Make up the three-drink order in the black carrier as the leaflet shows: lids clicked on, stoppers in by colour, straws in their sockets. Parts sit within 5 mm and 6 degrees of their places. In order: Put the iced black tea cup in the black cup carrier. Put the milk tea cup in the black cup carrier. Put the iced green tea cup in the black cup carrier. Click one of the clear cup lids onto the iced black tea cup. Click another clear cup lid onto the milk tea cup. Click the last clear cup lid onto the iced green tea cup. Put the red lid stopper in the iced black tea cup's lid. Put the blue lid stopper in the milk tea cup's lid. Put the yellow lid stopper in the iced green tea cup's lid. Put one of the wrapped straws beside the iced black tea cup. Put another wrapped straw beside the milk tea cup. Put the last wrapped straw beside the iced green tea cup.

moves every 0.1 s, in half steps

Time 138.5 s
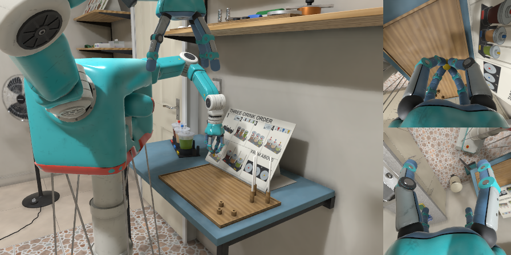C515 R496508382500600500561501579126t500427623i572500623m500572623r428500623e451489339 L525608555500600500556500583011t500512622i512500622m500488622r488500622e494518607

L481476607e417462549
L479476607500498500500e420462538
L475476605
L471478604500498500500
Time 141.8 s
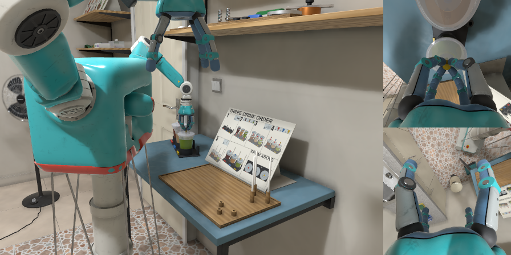C515 R496508382500600500561501579126t500427623i572500623m500572623r428500623e451488338 L494603627500600500552500585011t500511622i512500622m500488622r488500622e440500619

L500504500
L500510500500498500500
L500510500
L500508500
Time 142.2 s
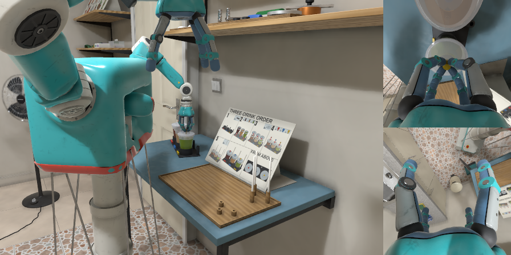C515 R496508382500600500561501579126t500427623i572500623m500572623r428500623e451488338 L494605627499600500552500586011t500511622i512500622m500487622r488500622e442500619

L500506500
L498506502
L500506502
hold
hold
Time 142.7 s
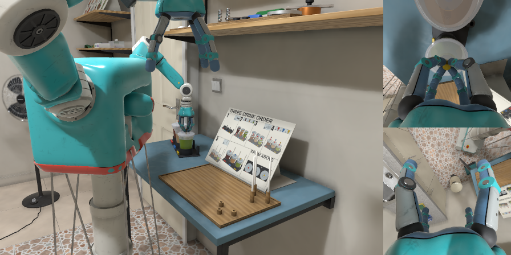C515 R496508382500600500561501579126t500427623i572500623m500572623r428500623e451488338 L494605627500600500552500586010t500511622i512500622m500488622r488500622e442500619

Lt500496498i495500497m500506497r506500497
L500504502t500501500i499500500m500501500r501500500
L498502502t500502500i501500500m500499500r498500500
L498498500t500503500i502500500m500497500r497500500
L500484500t500503500i503500500m500496500r496500500
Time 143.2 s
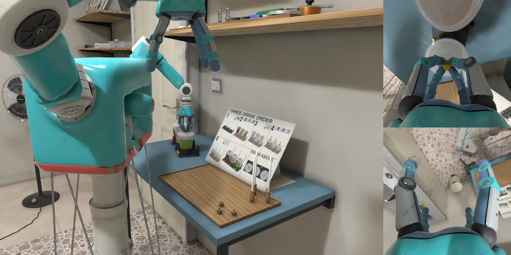C515 R496508382500600500561501579126t500427623i572500623m500572623r428500623e451488338 L494605627500600500552500586014t500514622i514500622m500486622r486500622e442500619

L502464498m500497500
L514442484500504500500t500502500
L531430471500508500500t500502500r498500500
L551434452500512500500t500502501i502500501m500499501r498500501
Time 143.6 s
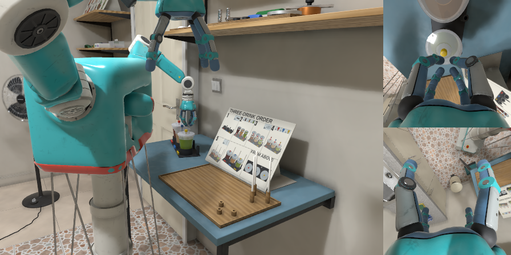C515 R496508382500600500561501579126t500427623i572500623m500572623r428500623e451488338 L497595624500600501554500584020t500516622i516500622m500483623r484500622e438498618

L568448439498514500500
L577462428498516500500
L579474426500518500500
L578478422500518500500
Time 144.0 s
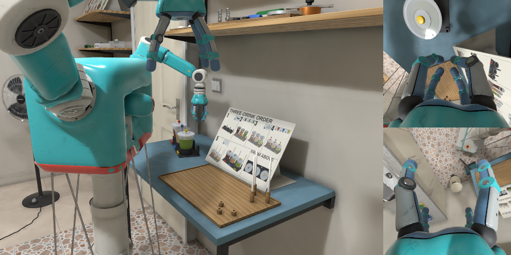C515 R496508382500600500561501579126t500427623i572500623m500572623r428500623e451488338 L513586609500600501564500577022t500518623i518500623m500482623r482500623e448500619

L576480420500518500500
L576480418500518500500
L574482418498516500500
L572480414498516500500e588510479
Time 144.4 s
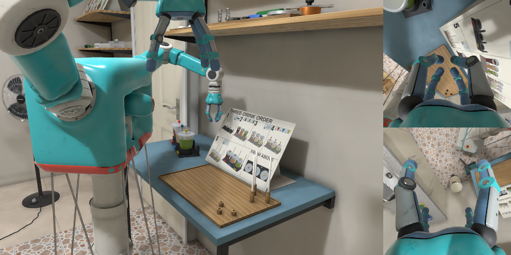C515 R496508382500600500561501579126t500427623i572500623m500572623r428500623e451488338 L530582591500600500573500568022t500518623i518500623m500482623r482500623e466505618

L568480415500518500500
L567478411500518500500
L563480409500518500500
L559482407500518500500
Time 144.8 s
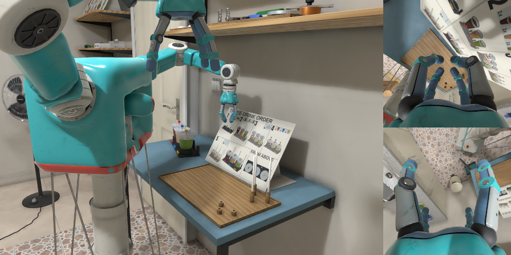C515 R496508382500600500561501579126t500427623i572500623m500572623r428500623e451488338 L544578572499600501582500558022t500518623i518500623m500482623r482500623e485507611

L557480406500518498500
L550480402500516498500e574500440
L546480399500516500500e570496434
L540482397498518500500
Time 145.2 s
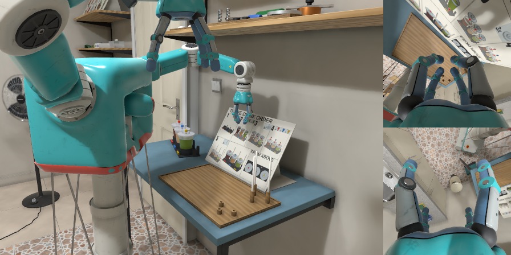C515 R496508382500600499561501579126t500427623i572500623m500572623r428500623e451488338 L556574550500600501588500547022t500518623i518500623m500482623r482500623e502507598

L535482394498518500500
L527484393500518500500
L521486389500518498500
L511494390500518498500
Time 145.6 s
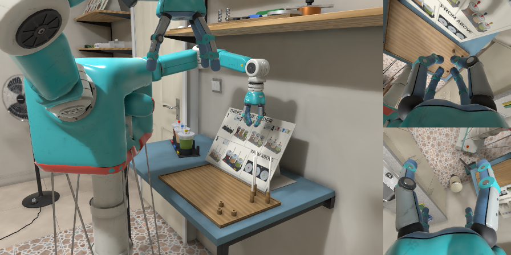C515 R497508382500600499561501579126t500427623i572500623m500572623r428500623e451488338 L562571526500600501594500534022t500518623i518500623m500482623r482500623e514508581

L503500395500516500500
L495510412500514500500
L491520437500510498500
L495530466
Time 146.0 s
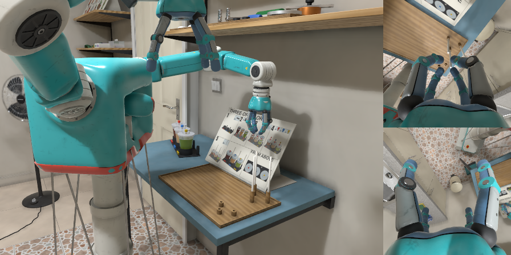C515 R497508382500600500561501579126t500427623i572500623m500572623r428500623e451488338 L562574507500600501597500524022t500518623i518500623m500482623r482500623e520510567

L497532488
L498520500
hold
hold
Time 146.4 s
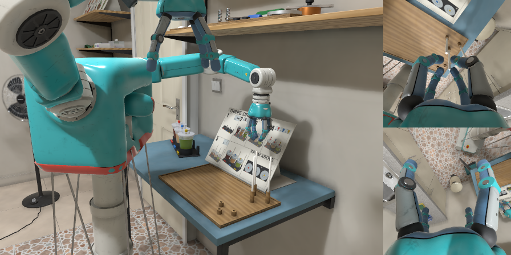C515 R497508382500600500561501579126t500427623i572500623m500572623r428500623e451488338 L562579506500600501597500524022t500518623i518500623m500482623r482500623e521513566

hold
hold
hold
hold
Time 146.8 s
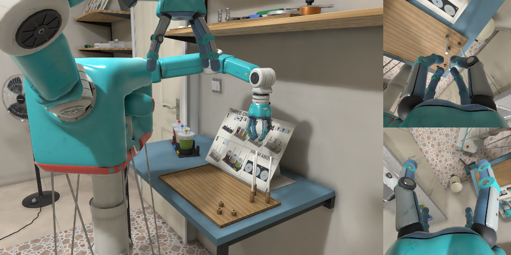C515 R496508382500600500561501579126t500427623i572500623m500572623r428500623e451488338 L562579506500600501597500524022t500518623i518500623m500482623r482500623e521513566

hold
Le501522506
Le503538506
L498500502500502502500e501546508
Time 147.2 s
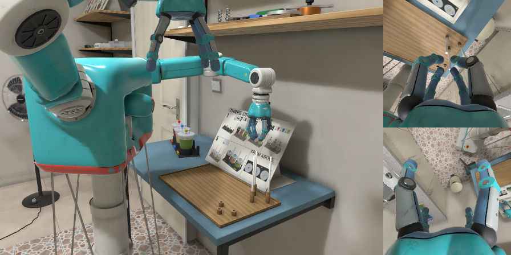C515 R496508382500600500561501579126t500427623i572500623m500572623r428500623e451489338 L562579506500600500597500524022t500518623i518500623m500482623r482500623e521517567

Le502546504
L498498500500500500500e500540502
Re498500500 Le500524502
hold
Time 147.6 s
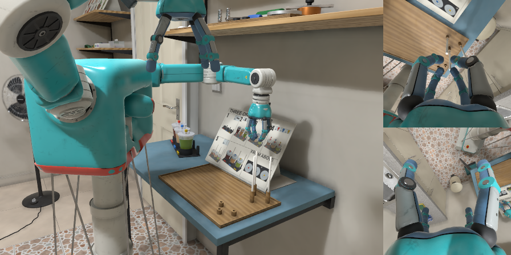C515 R497508382499600500561501579126t500427623i572500623m500572623r428500623e451489339 L562579506500600500597500524022t500518623i518500623m500482623r482500623e521525567

hold
hold
hold
L498514502
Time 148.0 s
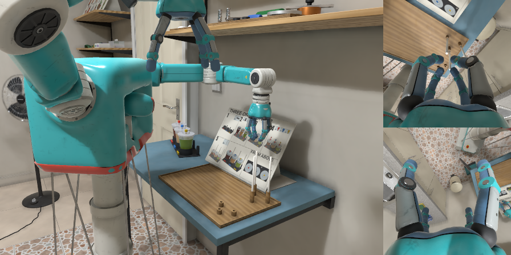C515 R496508382500600500561501579126t500427623i572500623m500572623r428500623e451488339 L562579506500600500597500524022t500518623i518500623m500482623r482500623e521525567

L498536502
L498554502
L500564502
L498568502
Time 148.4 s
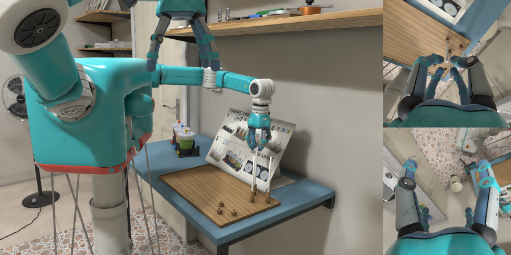C515 R496508382500600500561501579126t500427623i572500623m500572623r428500623e451488339 L562590506500600500597500524022t500518623i518500623m500482623r482500623e521530567

L498566502
L498558500
L500544500
L498524500
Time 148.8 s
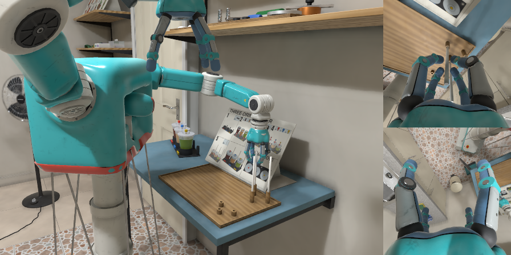C515 R496508382500600500561501579126t500427623i572500623m500572623r428500623e451488339 L562603506499600500597501523022t500518623i518500623m500482623r482500623e521537566

L498504500
hold
hold
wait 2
Lt500495500i495500500m500506500r506500500
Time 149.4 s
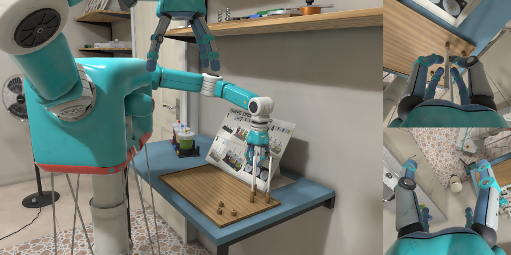C515 R497508382500600500561501579126t500427623i572500623m500572623r428500623e451488339 L562604506500600500597500523022t500518623i518500623m500482623r482500623e521538566

hold
Lt500494500i495500500m500506500r506500500
Lt500494500i495500500m500506500r506500500
Lt500499499i498500499m500503499r503500499
